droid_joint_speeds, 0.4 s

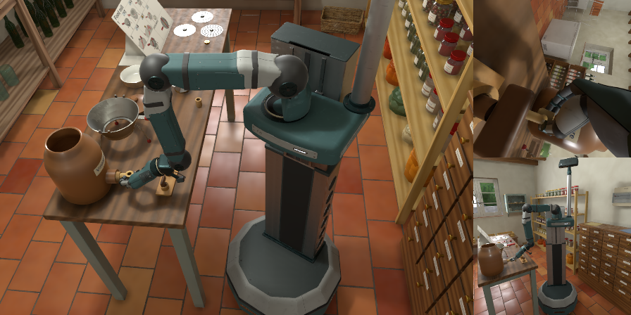R joints 56 78 108 -72 -68, 345 -461 69, -10 -84 -53, 99 -13 3, 23, tips 16 23 125, 20 59 124, 4 62 124. Torso joints 870. Base. Camera 829 414 1186, -52 -41 -75, -57 82 -5

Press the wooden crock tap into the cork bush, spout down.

[0.00, 0.00, 0.05, -0.04, 0.00, 0.92, 0.000, 0.000, 0.000, 0.000, 0.000, 0.000, 0.000, 0.000, 0.000, 0.000, 0.001, 0.000, -0.002]
